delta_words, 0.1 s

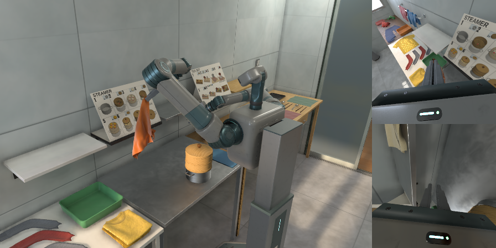R 34 814 1917, -77 61 18, 52 77 -38, 15. L -200 507 1491, -74 64 -21, -27 1 96, 2. Base. Camera 1126, 1 40 92, 100 -1 0

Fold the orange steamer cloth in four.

R right 0 L right 0 tipaway 0 close 2 B500500500
